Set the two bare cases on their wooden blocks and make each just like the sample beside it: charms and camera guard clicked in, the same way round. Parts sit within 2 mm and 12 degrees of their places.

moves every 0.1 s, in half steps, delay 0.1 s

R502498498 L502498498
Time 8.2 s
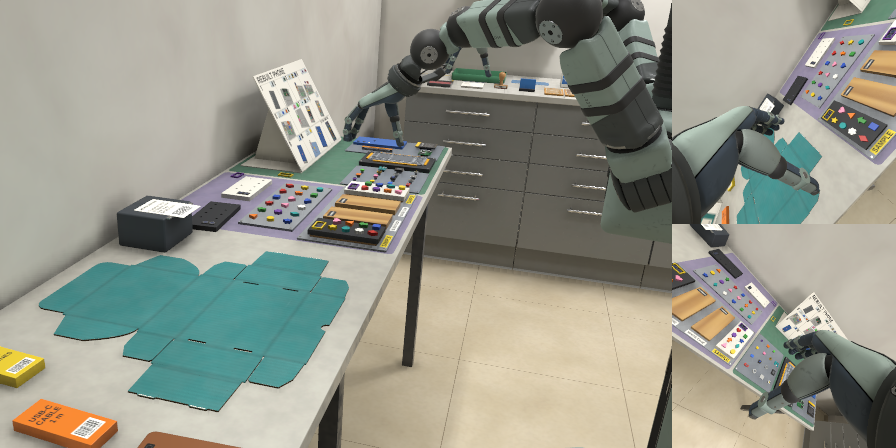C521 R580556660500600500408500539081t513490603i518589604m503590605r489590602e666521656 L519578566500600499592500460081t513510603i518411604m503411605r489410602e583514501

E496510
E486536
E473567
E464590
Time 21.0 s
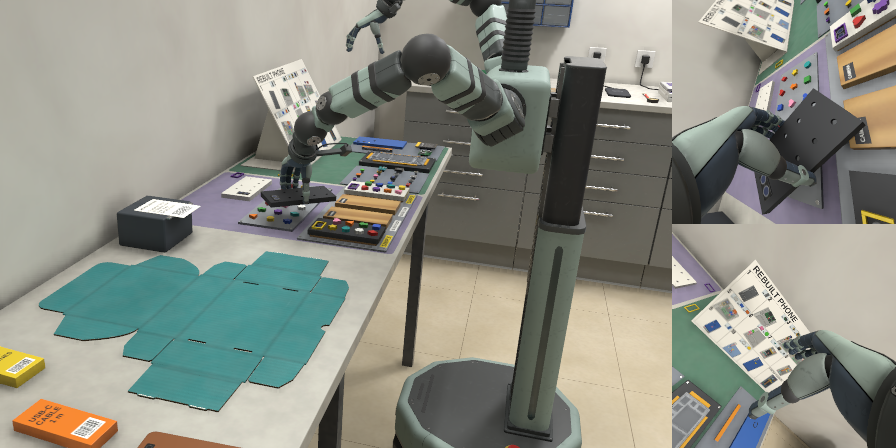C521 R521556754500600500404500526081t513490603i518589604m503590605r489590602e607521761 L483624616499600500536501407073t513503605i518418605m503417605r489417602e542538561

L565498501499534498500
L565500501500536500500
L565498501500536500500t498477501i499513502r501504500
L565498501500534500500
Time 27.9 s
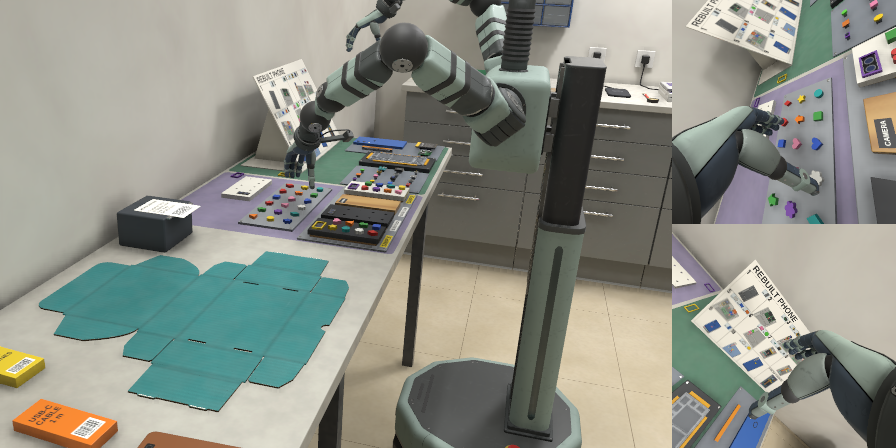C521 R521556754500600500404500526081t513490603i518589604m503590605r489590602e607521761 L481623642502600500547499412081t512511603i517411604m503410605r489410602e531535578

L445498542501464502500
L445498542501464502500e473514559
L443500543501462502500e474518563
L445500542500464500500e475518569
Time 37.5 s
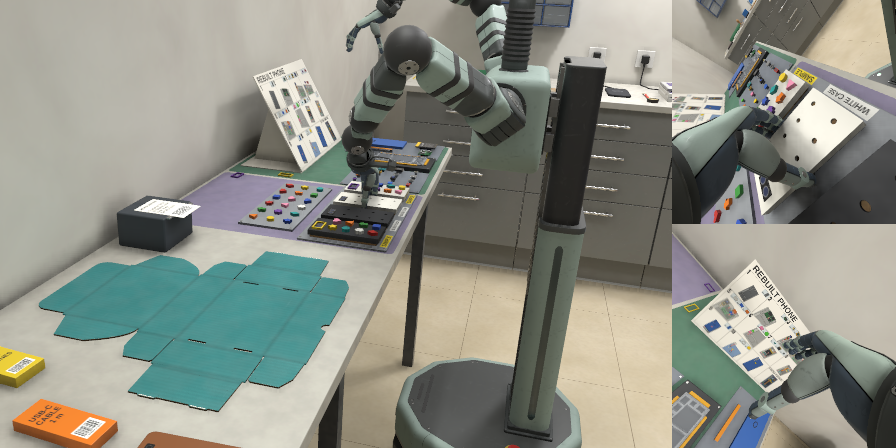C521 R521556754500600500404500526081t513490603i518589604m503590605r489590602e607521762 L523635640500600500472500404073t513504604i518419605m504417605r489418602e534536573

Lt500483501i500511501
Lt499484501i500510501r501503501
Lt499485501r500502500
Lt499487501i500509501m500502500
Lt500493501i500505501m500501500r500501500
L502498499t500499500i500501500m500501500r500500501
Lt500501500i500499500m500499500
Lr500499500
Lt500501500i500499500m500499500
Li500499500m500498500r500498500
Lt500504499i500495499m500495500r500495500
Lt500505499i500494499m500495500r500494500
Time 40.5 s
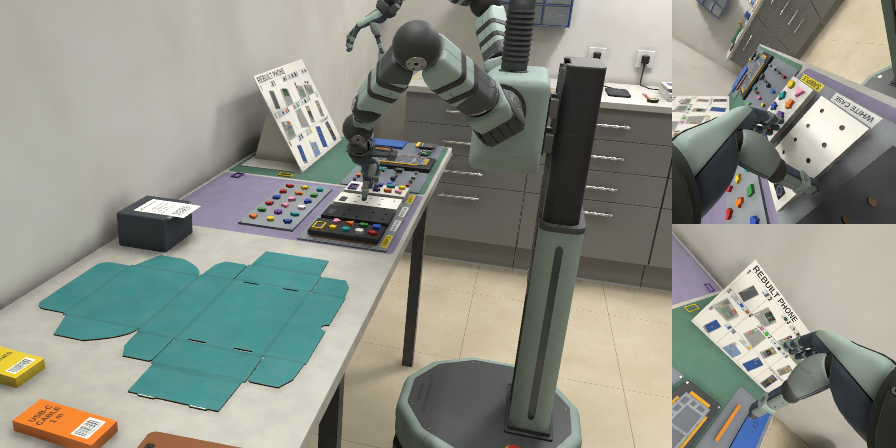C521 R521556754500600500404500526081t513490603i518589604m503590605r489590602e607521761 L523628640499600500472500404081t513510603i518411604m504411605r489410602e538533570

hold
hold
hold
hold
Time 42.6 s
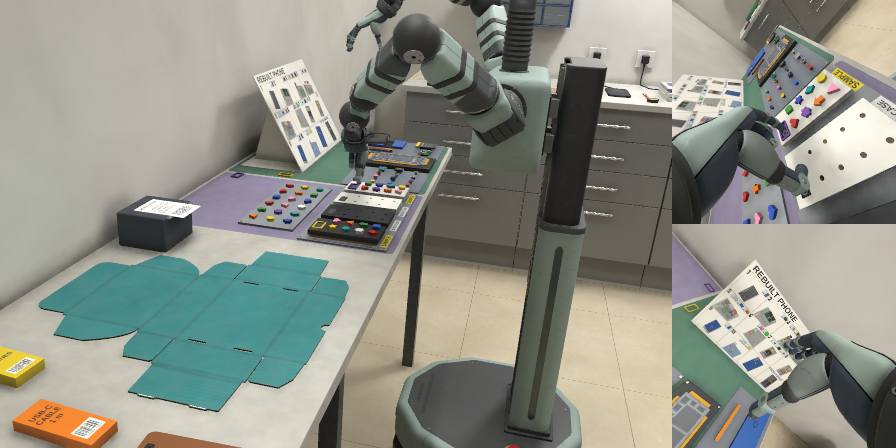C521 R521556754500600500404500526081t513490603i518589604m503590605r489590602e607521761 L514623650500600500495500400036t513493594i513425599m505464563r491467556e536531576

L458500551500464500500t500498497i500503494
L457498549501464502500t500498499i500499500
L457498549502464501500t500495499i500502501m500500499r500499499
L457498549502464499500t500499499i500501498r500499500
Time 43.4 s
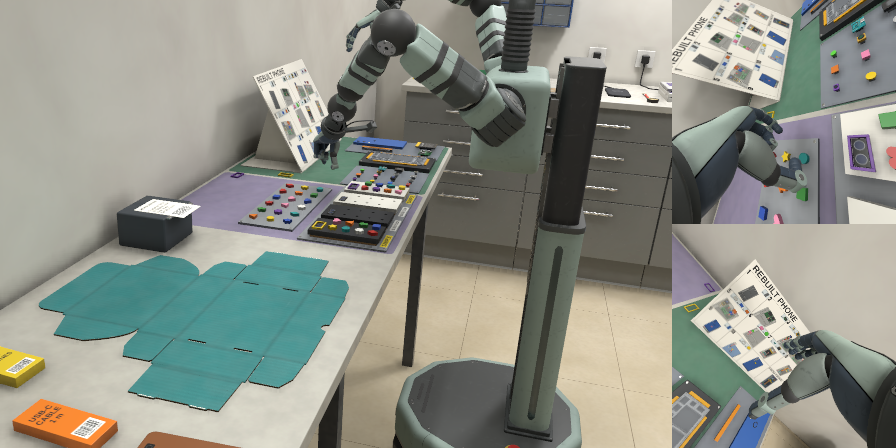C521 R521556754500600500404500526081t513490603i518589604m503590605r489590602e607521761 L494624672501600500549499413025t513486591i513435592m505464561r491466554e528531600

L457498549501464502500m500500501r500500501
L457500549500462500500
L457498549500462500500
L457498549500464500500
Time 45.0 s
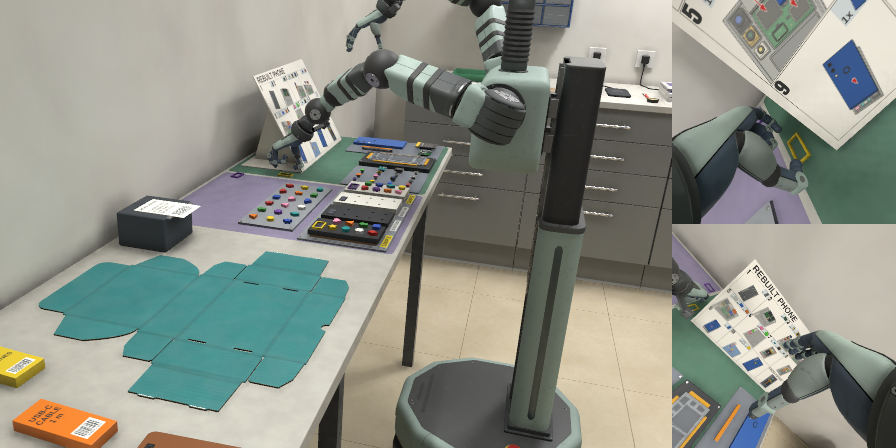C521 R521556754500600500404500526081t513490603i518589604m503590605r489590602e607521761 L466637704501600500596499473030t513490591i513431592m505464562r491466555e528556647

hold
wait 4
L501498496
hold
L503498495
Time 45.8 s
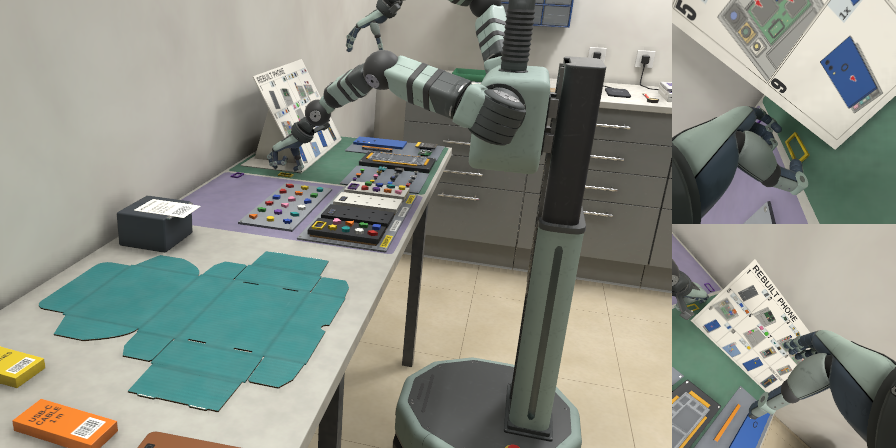C521 R521556754500600500404500526081t513490603i518589604m503590605r489590602e607521761 L466637704500600500596500473030t513490591i513431592m505464562r491466555e528556647

hold
hold
hold
L501510496500504500500
L500522494500510500500
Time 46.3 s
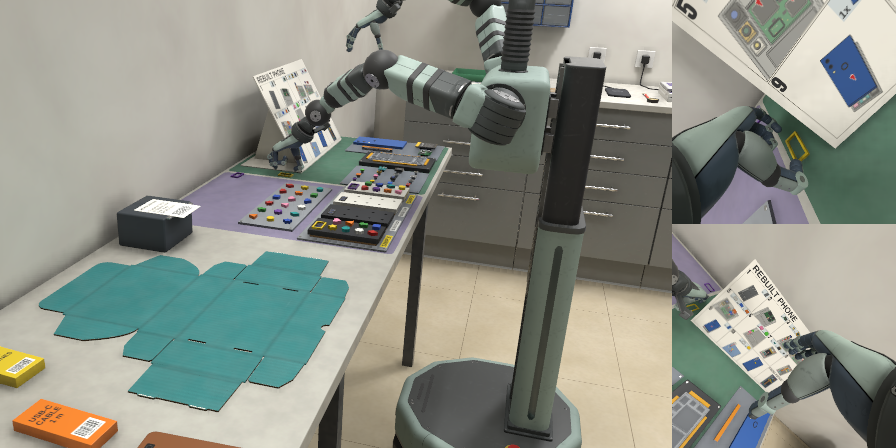C521 R521556754500600500404500526081t513490603i518589604m503590605r489590602e607521761 L466637704500600500596500473030t513490591i513431592m505464562r491466555e528556647

L500522494
L501514496
L501506498
hold
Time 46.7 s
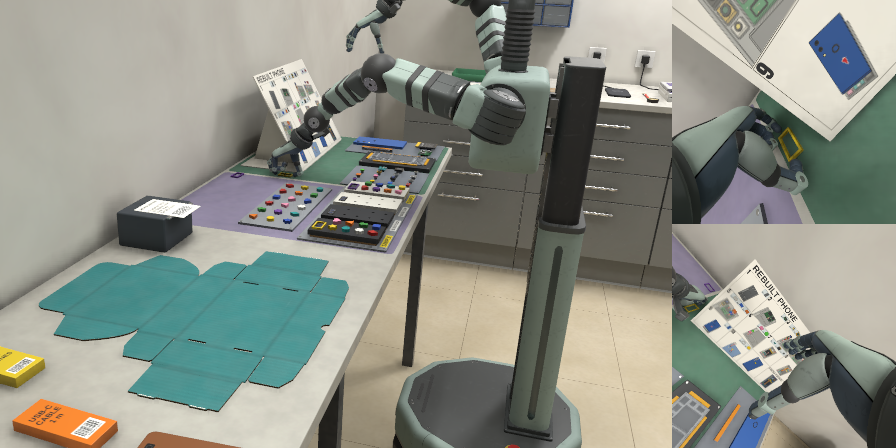C521 R521556754500600500404500526081t513490603i518589604m503590605r489590602e607521761 L466641703500600500595500468030t513490591i513431591m505464562r491466555e527558646

Lt499500500
hold
Lt498501500
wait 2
Lt501498499i500503500
L504502499t502496499i501505500
hold
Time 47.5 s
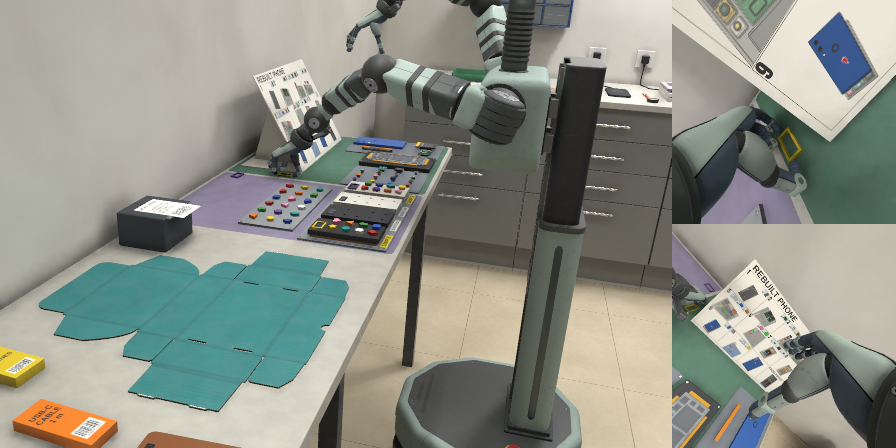C521 R521556754500600500404500526081t513490603i518589604m503590605r489590602e607521761 L466641703500600500595500469029t512490591i513432591m505464562r491466555e527558647

Lt501495500i500505500
Li500505500
Lt500497500
Lt500501500i500501500
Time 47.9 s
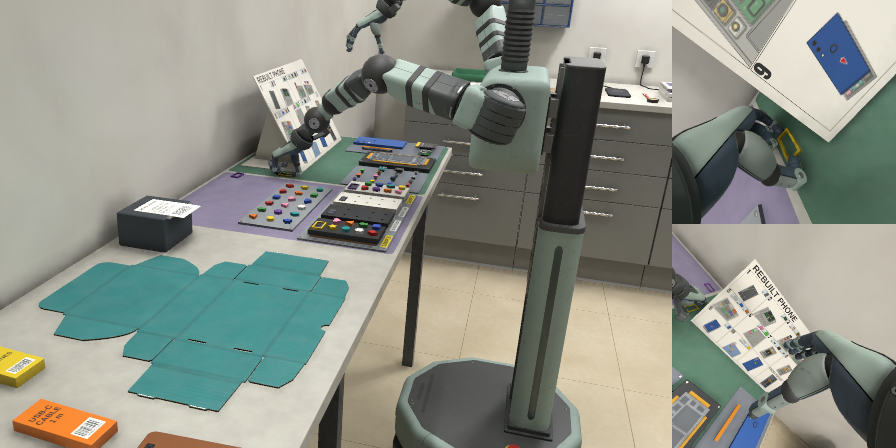C521 R521556754500600500404500526081t513490603i518589604m503590605r489590602e607521761 L466642704500600500595500469023t513485590i514437591m505464562r491466555e527558647

Lt500499500i500502500m500500499r500500499
Lt500498499i500503499m500500497r500500497
Lt500496499i500504499
Lm501500497
Lm501500497r500500498
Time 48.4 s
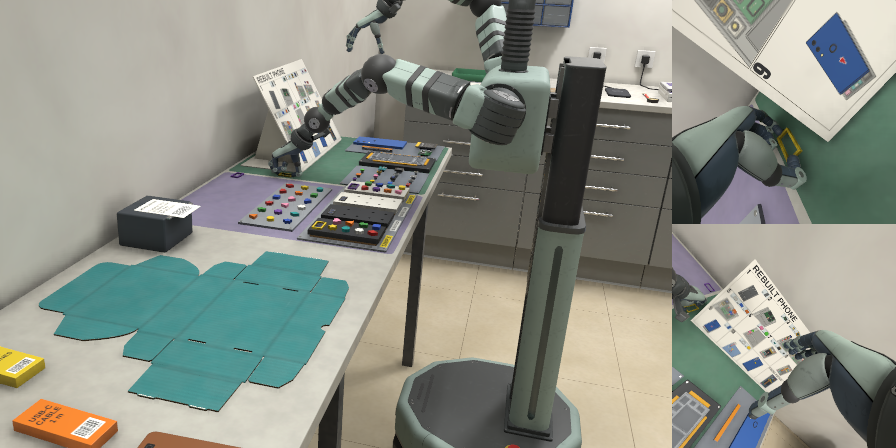C521 R521556754500600500404500526081t513490603i518589604m503590605r489590602e607521761 L466642704500600500595500468022t513485590i514438591m505464559r491466553e527558647

Lr500500498
L501498498i500504500m500500497r500500498
L501490498r500500498
L501476496
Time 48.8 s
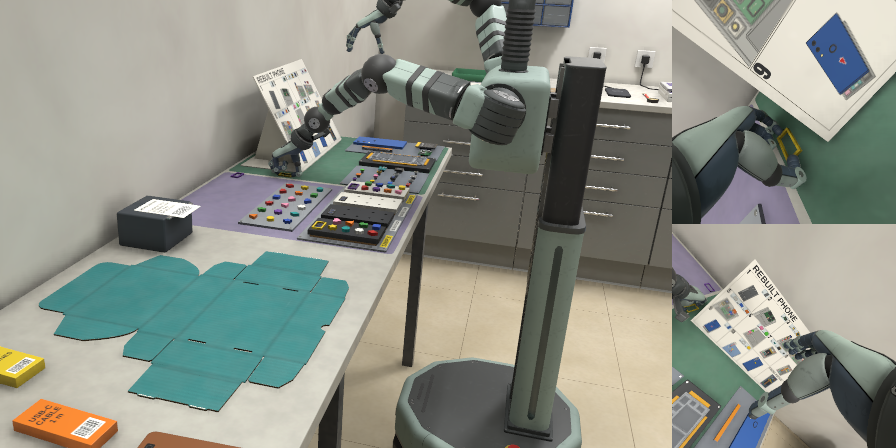C521 R521556754500600500404500526081t513490603i518589604m503590605r489590602e607521761 L466641704500600500595499468021t513484590i514437591m506463556r491466550e527558647

L502452493501502502500m500499498r500499498
L505434488501506502500
L513446465500518500500
L523468440500530500500e479448417
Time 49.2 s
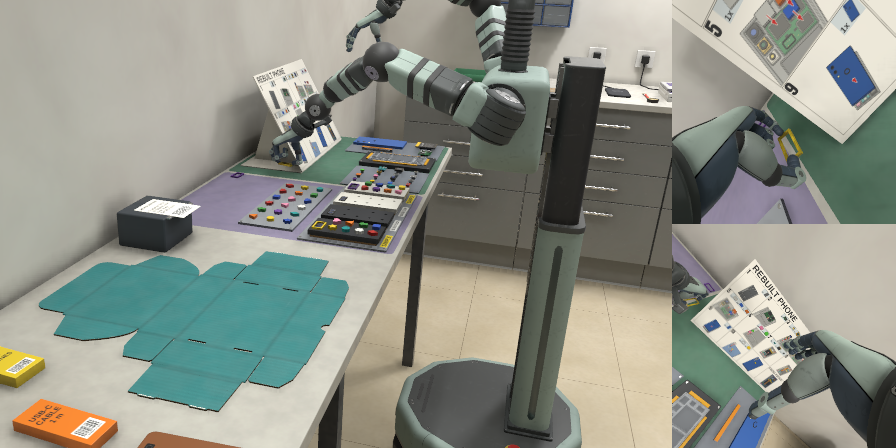C521 R521556754500600500404500526081t513490603i518589604m503590605r489590602e607521761 L468630700500600499593500462022t513484590i514438592m506462554r491465548e527548640

L527484426502534499500e478456406
L529492424502536499500e485464409
L530498428499536498500
L530498429499536498500
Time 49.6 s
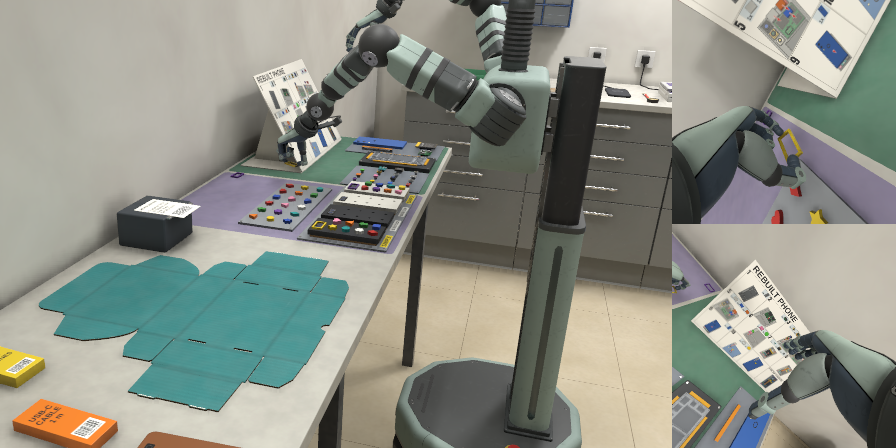C521 R521556754500600500404500526081t513490603i518589604m503590605r489590602e607521761 L473628686500600500581500442022t513484590i514438592m506462554r491465548e524540624

L530498428500536500500
L529500426500536500500
L529500426499536498500
L529498426500538500500
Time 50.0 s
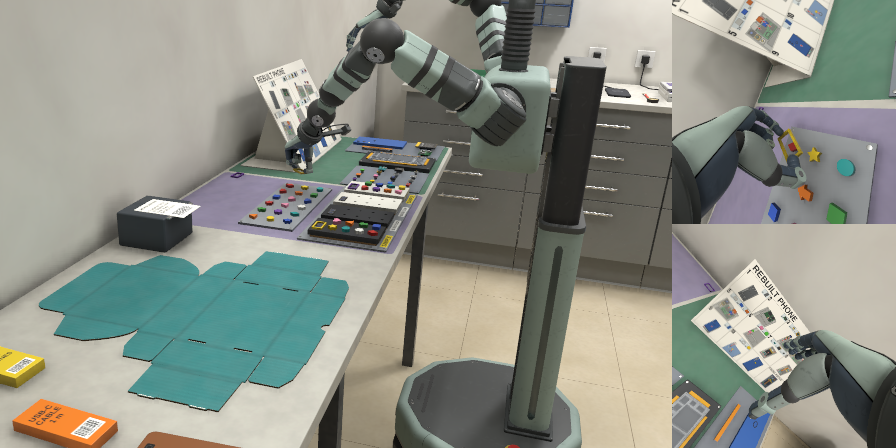C521 R521556754500600500404500526081t513490603i518589604m503590605r489590602e608521762 L479629670500600499562499422022t513484590i514438592m506462554r491465548e524536606

L531498425500538500500
L531500425499536498500
L527500426500536500500
L528498428500536500500
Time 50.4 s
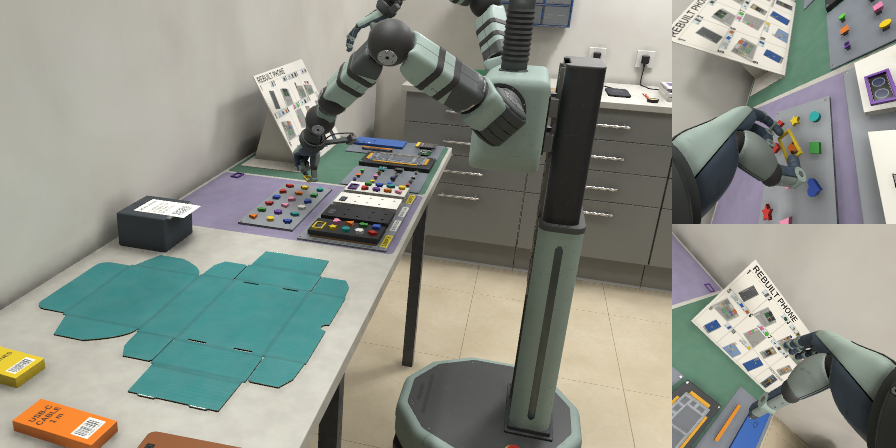C521 R521556754500600500404500526081t513490603i518589604m503590605r489590602e607521762 L485629654500600499538499408022t513484590i514438592m506462554r491465548e527535590

L530498428499536498500
L530500428499538498500e520506451
L529500426500538500500
L529498426498536501500
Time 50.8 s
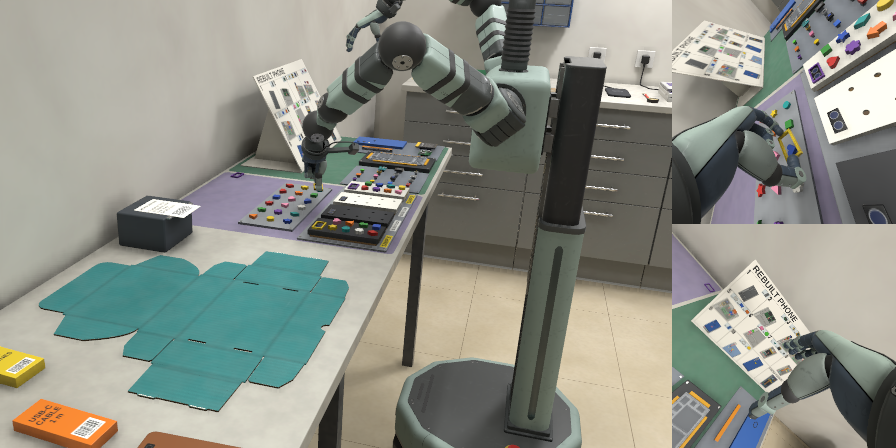C521 R521556754500600500404500526081t513490603i518589604m503590605r489590602e607521761 L492629636501600500507500400022t513484590i514438592m506462554r491465548e533535575

L530498428498536501500
L528500430500536500500
L524506437499532498500
L521512447498526499500
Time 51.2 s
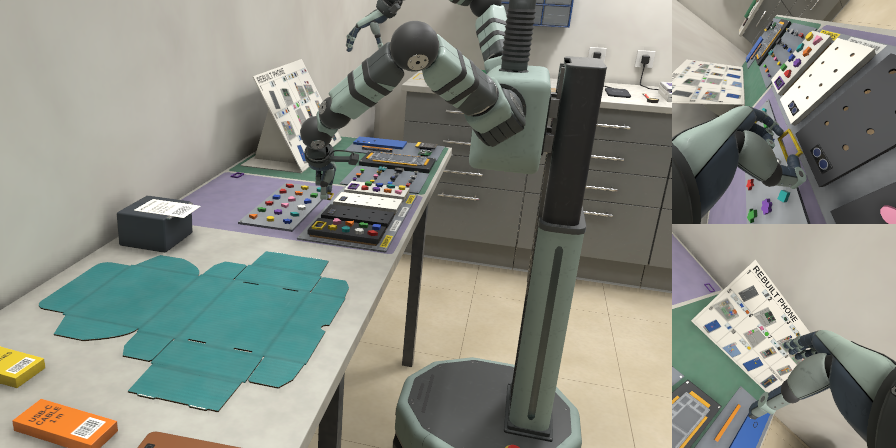C521 R521556754500600500404500526081t513490603i518589604m503590605r489590602e607521761 L498629622500600499483499401022t513484590i514438592m506462554r491465548e537534571

L512520470498514501500
L506524490
L502516499
L501504502500500500500
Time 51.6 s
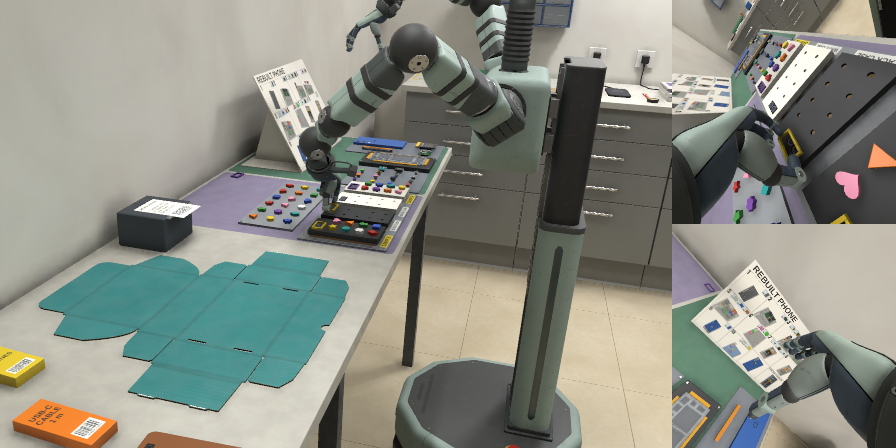C521 R521556754500600500404500526081t513490603i518589604m503590605r489590602e607521761 L500633616501600498474499403022t513484590i514438592m506462554r491465548e536535571

hold
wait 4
L502500501
hold
hold
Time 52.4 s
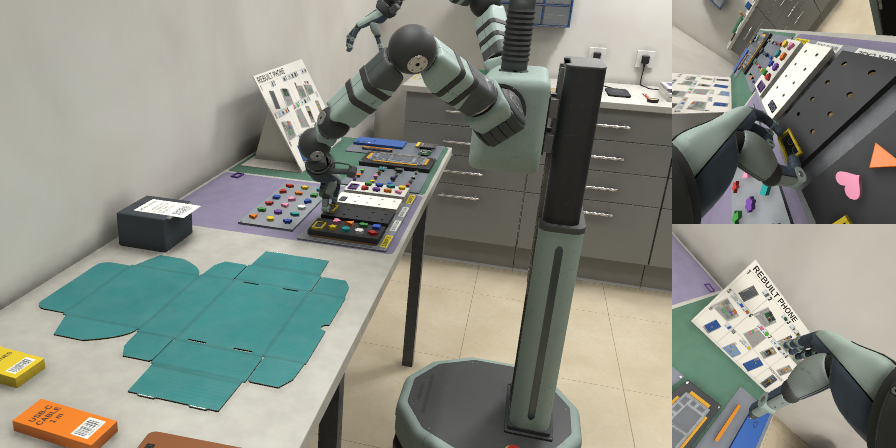C521 R521556754500600500404500526081t513490603i518589604m503590605r489590602e607521761 L500633617500600499474499403022t513484590i514438592m506462554r491465548e536535571

L502498501
hold
hold
L504504499500494500500
L504508499500490500500t501498500i501505498r500499500
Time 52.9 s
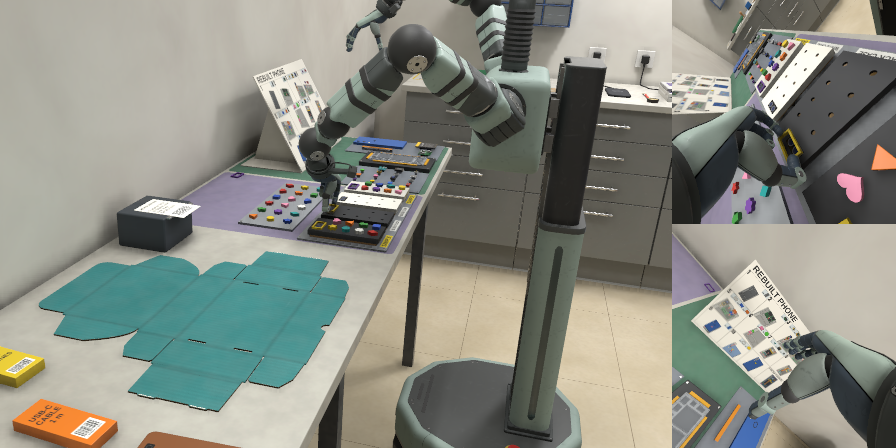C521 R521556754500600500404500526081t513490603i518589604m503590605r489590602e607521761 L500634617500600499475499403022t513484590i514438592m506462554r491465548e536536571

L504508499500492500500
L504506501
hold
hold
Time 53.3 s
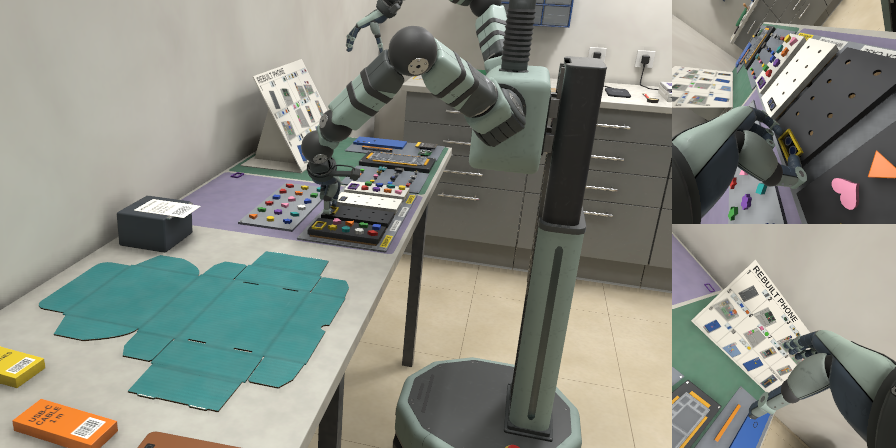C521 R521556754500600500404500526081t513490603i518589604m503590605r489590602e607521761 L500635617500600498479499402022t514485591i514438591m506462554r491464548e536536570

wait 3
Lt500498500i500502500
Lt501500500i500501500
Lt500501500i500499500
hold
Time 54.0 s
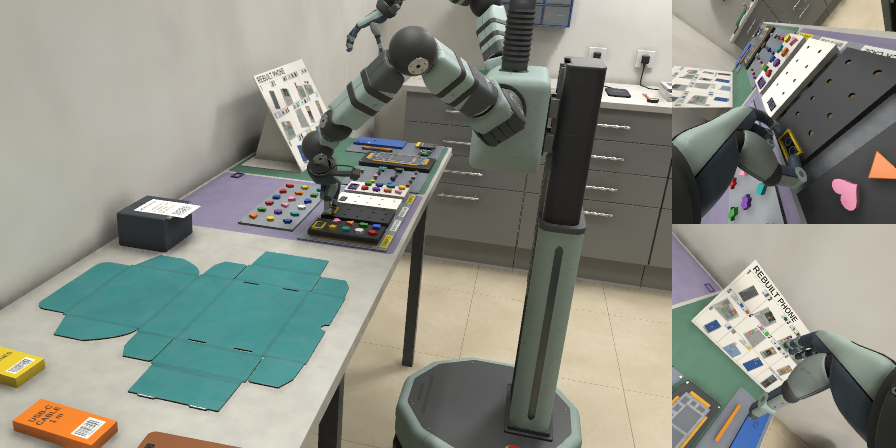C521 R521556754500600500404500526081t513490603i518589604m503590605r489590602e607521761 L500635617501600498479499402022t514485591i514438591m506462554r491464548e536536570

Lt500502500i500498500
Lt500502500i500498500
Lt498505500i499495500
L502498499
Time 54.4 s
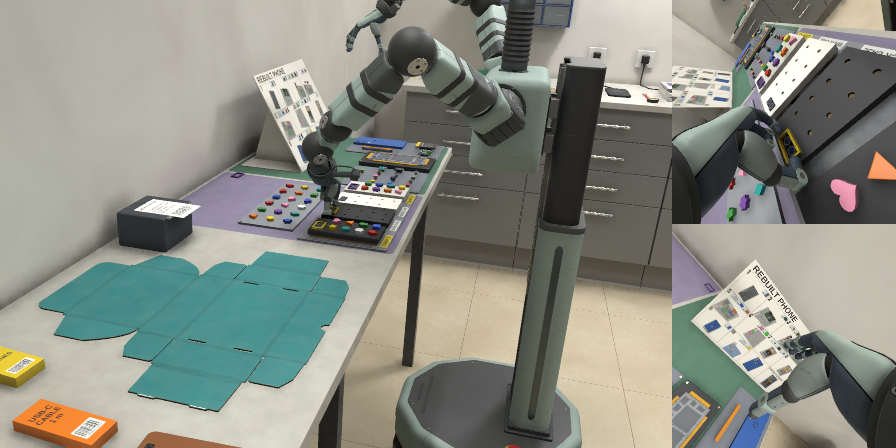C521 R521556754500600500404500526081t513490603i518589604m503590605r489590602e607521761 L500635617501600498479499402025t514487590i514436591m506462554r491464548e536536570

Lt499502500m500501504r500501503
Lm500501506r500501504
Lm500501506r500501505
Lm500500505r500501504
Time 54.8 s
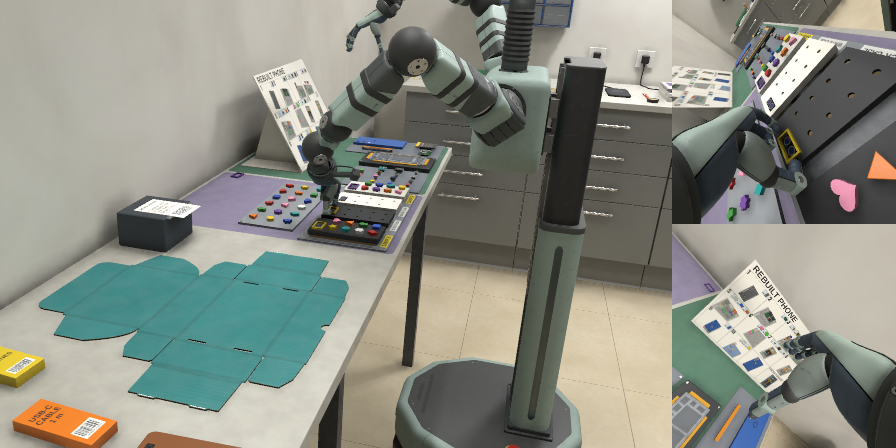C521 R521556754500600500404500526081t513490603i518589604m503590605r489590602e607521761 L500635617501600499479499402029t512490591i513432591m506464558r491465551e536536570

Lr500501503
hold
Lr500500501
hold
L502494499
L502484499
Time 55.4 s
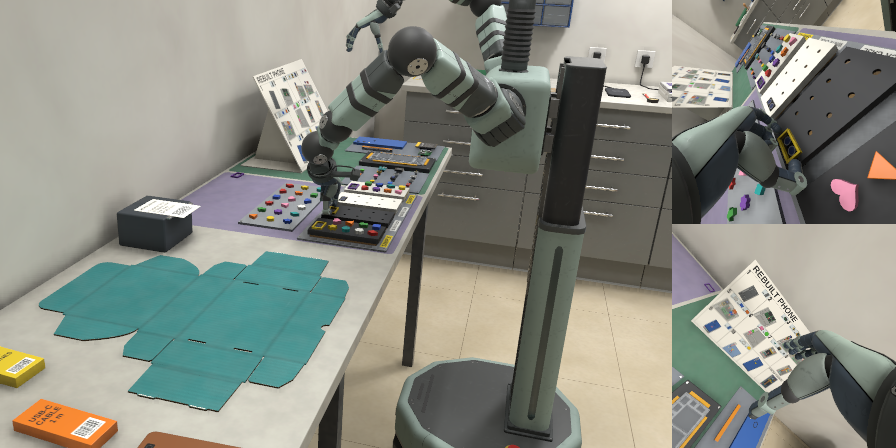C521 R521556754500600500404500526081t513490603i518589604m503590605r489590602e607521761 L500635617501600499479499402029t512490591i513432591m506463562r491466555e536536570

L502484499
hold
L502496499
L502498499
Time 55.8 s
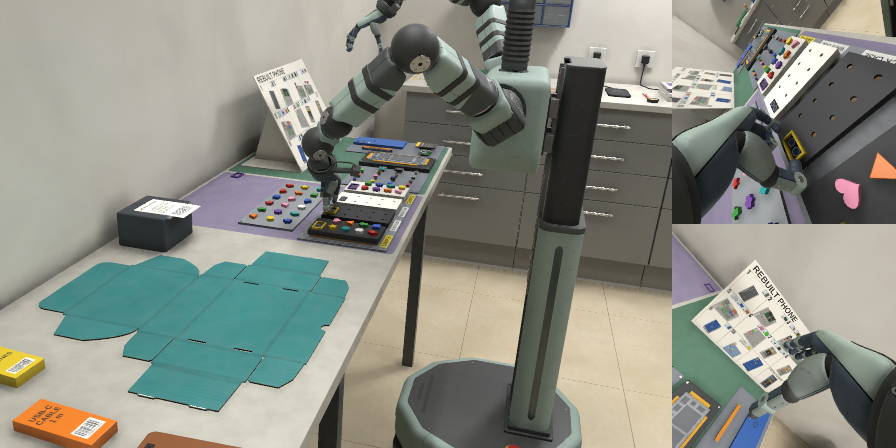C521 R521556754500600500404500526081t513490603i518589604m503590605r489590602e607521761 L500633617501600499479499402029t512490591i513432591m506463562r491466555e537535570

hold
hold
Lt501497500i500503501
Lt501495500i500505501
Lt501495500
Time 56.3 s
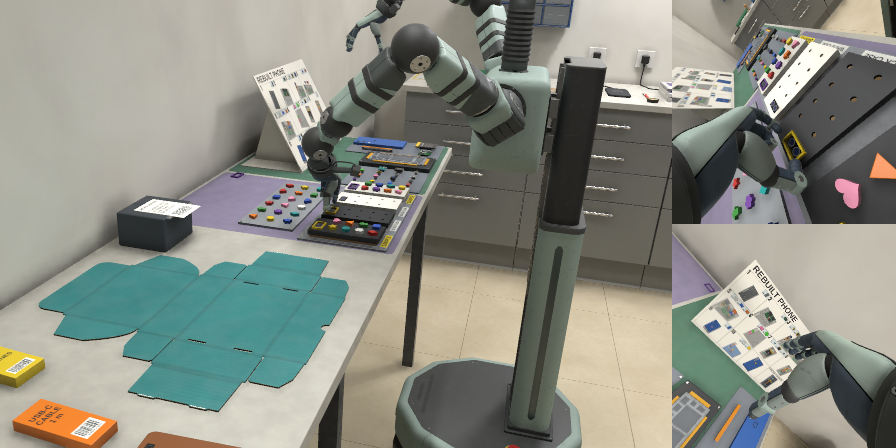C521 R521556754500600500404500526081t513490603i518589604m503590605r489590602e607521761 L500633617501600499479499402027t513488591i513434591m506463562r491466555e537535570

Lt501496500i501505500
hold
Lt500498500
Li500501500
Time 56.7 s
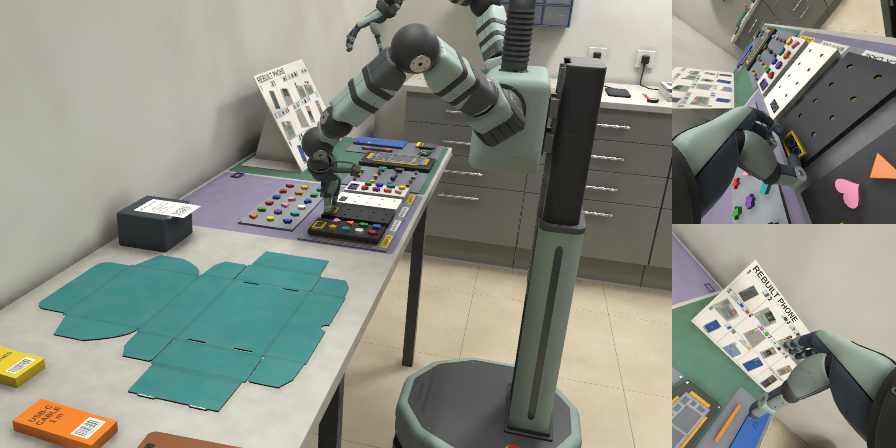C521 R521556754500600500404500526081t513490603i518589604m503590605r489590602e607521761 L500633617501600499479499402019t514483591i514439592m506463562r491466555e537535570

Lt500498500
Lt500500499i500503499
Lt500496499i501506498m500500498r500500498
L502500499501504502500t500499500i500499500m500500501r500500501
L502504499502510501500r500500501
L500510500502510501500
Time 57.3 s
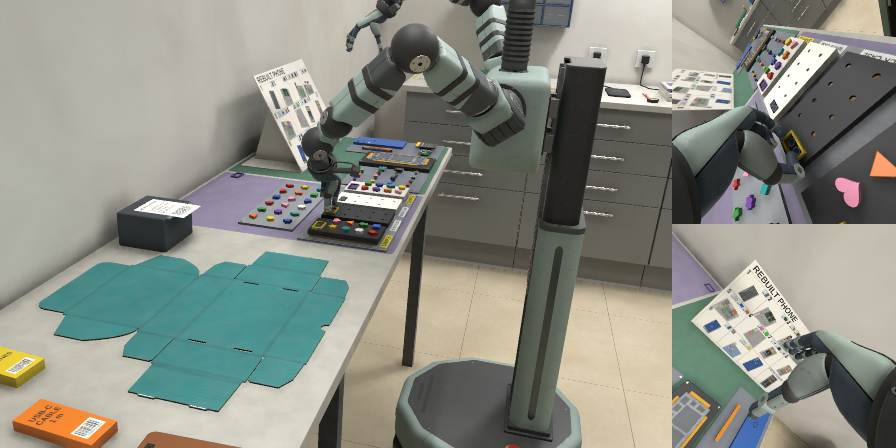C521 R521556754500600500404500526081t513490603i518589604m503590605r489590602e607521761 L500633617500600499477499403015t514480590i514442591m506464562r491466555e537535570

L500516500t500501500
L502520499500502500500
L501528498
L501530498
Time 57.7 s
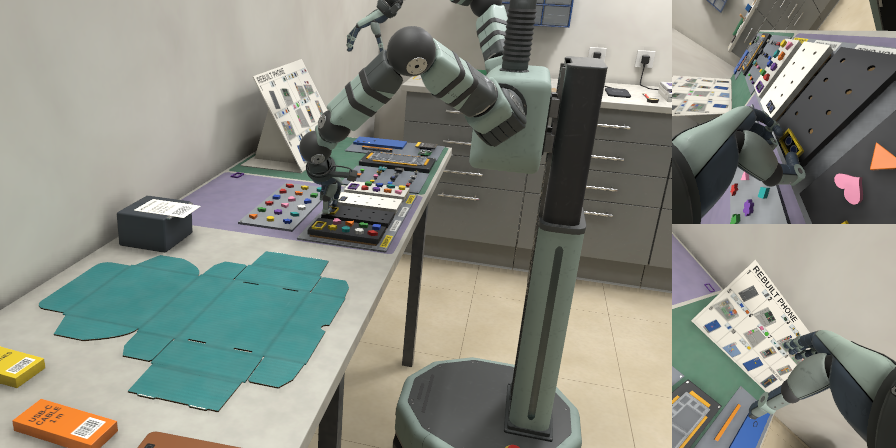C521 R522556754500600500404500526081t513490603i518589604m503590605r489590602e607521761 L500635617499600500473500404017t514481589i514440590m506464563r491466556e535536571

L503528497t500499501i500501502m500500499
Lt500495501i500504501m500500498r500500498
Lt501491500i501508500m500500497
Lt501489499i501509499m500500497r500500497
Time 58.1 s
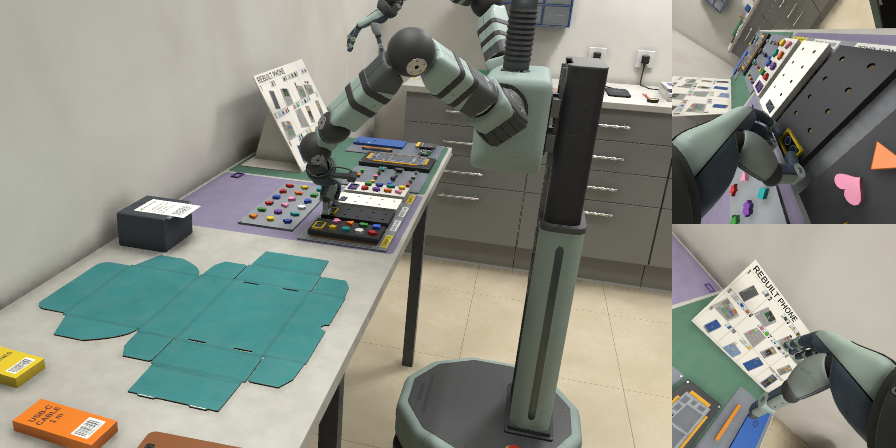C521 R522556754500600500404500526081t513490603i518589604m503590605r489590602e607521761 L500635618499600500473500404016t514480588i514441588m506463561r491466555e534537571

Lt501490500m500500497
L503514497t500494501i500503501m500500497r500500498
L504494493t500500502i499499503r500500498
L504474493t500502502i499498503m500500497r500500498
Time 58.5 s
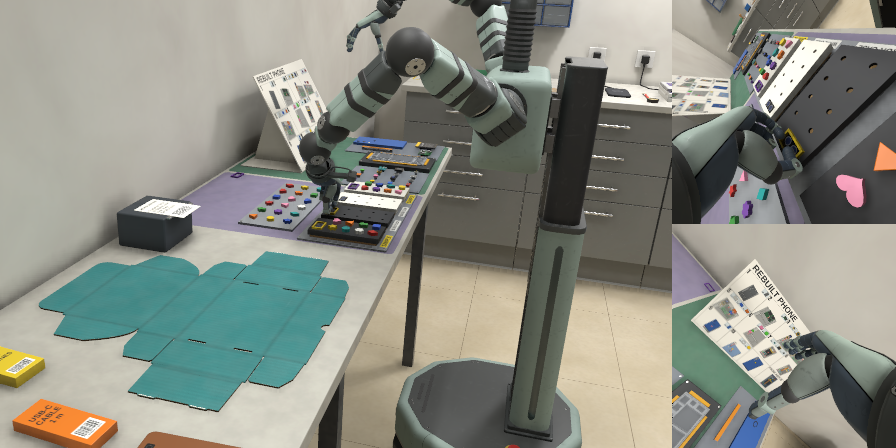C521 R521556754500600500404500526081t513490603i518589604m503590605r489590602e607521761 L500635618500600500473500404006t514474588i515447588m506463558r491466552e534537572

L503458497t500506502i499495503m500500505r500500504
L504462499t500507502i499494502
L504480501
hold
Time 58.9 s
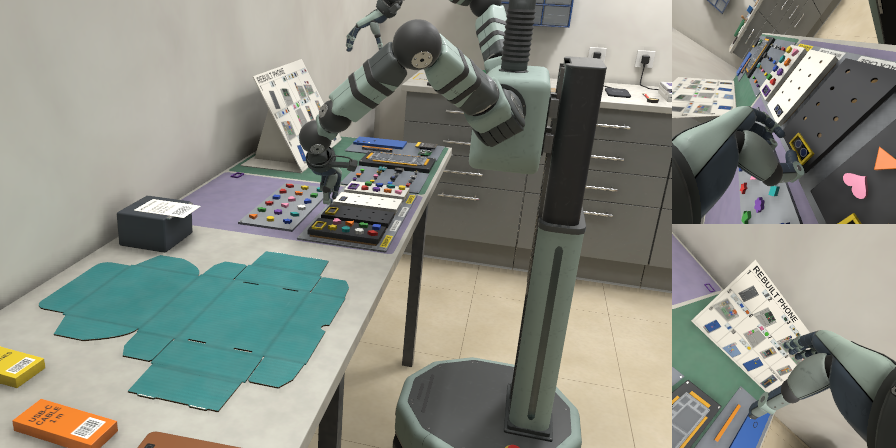C521 R521556754500600500404500526081t513490603i518589604m503590605r489590602e607521761 L500629617500600500473500404015t514480590i514441591m506464561r491466555e538533571

hold
hold
hold
L504498499
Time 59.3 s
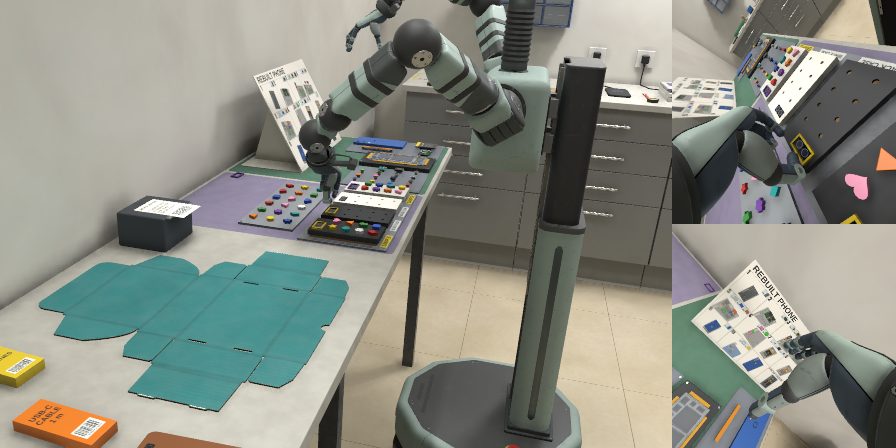C521 R521556754500600500404500526081t513490603i518589604m503590605r489590602e607521761 L500629617500600500473500404017t514481591i514440592m506463562r491466556e538533571

hold
hold
hold
L501480498
L501458498
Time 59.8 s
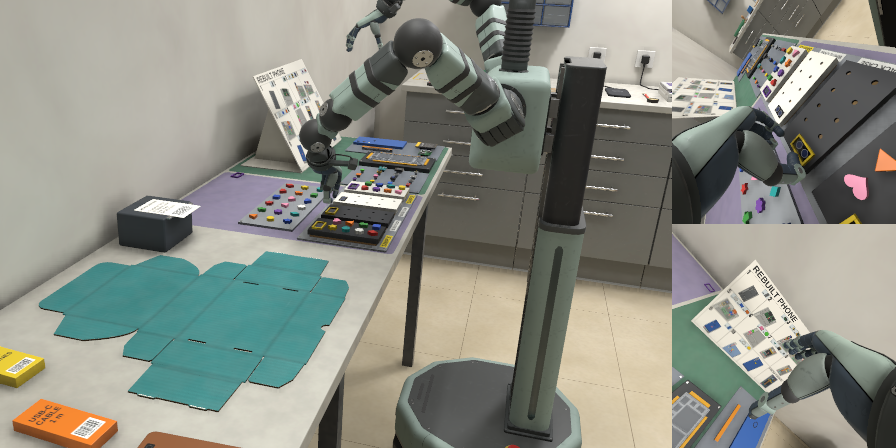C521 R521556754500600500404500526081t513490603i518589604m503590605r489590602e607521761 L500628617500600500473500404017t514481591i514440592m506463562r491466556e539532570

L502440499
L501430502
L501438502
L501456502
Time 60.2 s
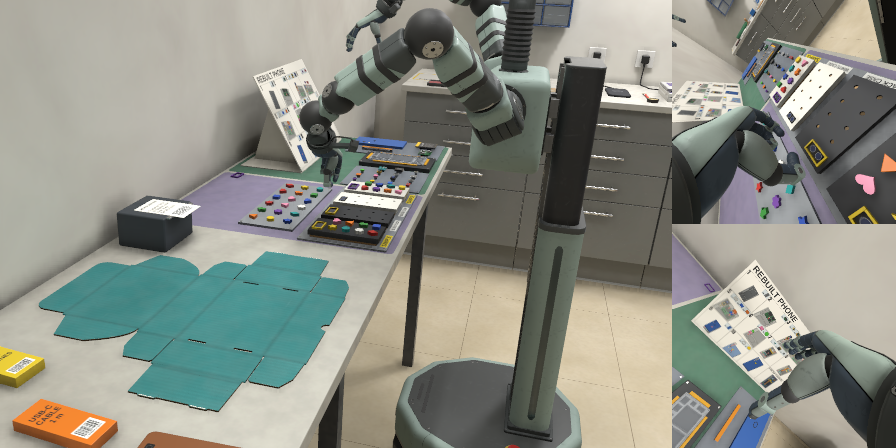C521 R521556754500600500404500526081t513490603i518589604m503590605r489590602e607521761 L500617617500600500473500404017t514481591i514440592m506463562r491466556e544527570

L500476500
hold
hold
hold
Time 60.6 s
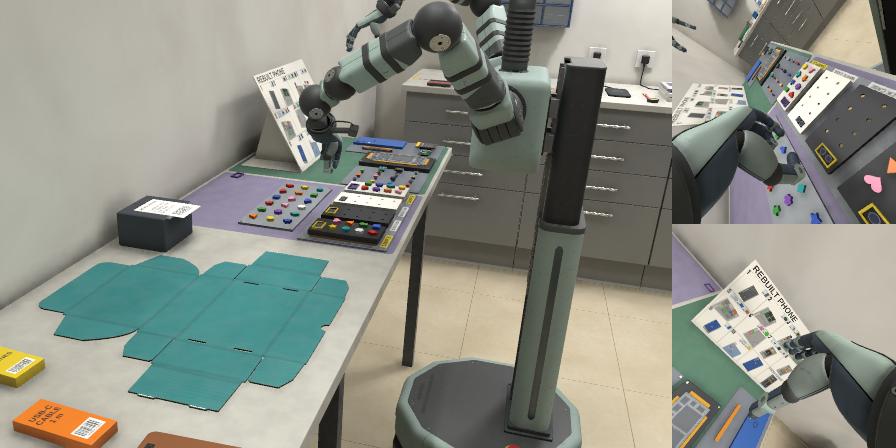C521 R521556754500600500404500526081t513490603i518589604m503590605r489590602e607521761 L499611617500600500473500404017t514481591i514440592m506463562r491466556e546525570

hold
B501507500
B502519500
B504532500
B506543500
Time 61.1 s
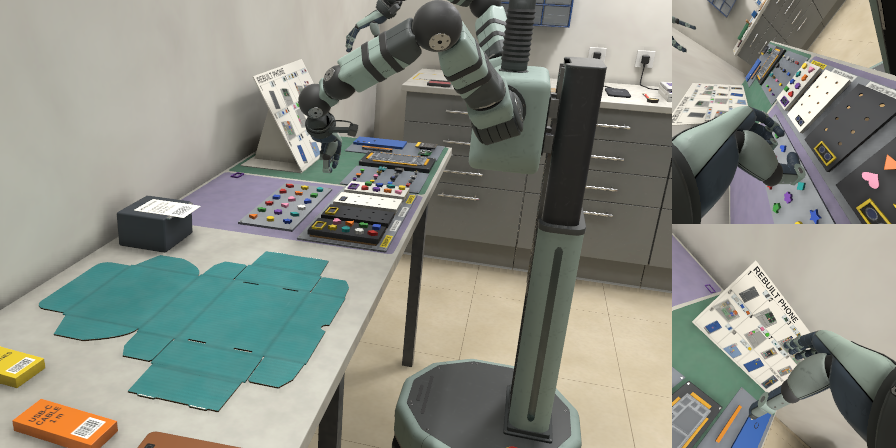C521 R521557752500600500404500526081t513490603i518589604m503590605r489590602e606521758 L499610615500600499473499404017t514481591i514440592m506463562r491466556e545525566

B507551501
B507555501
L502498501 B507557500
B507555500
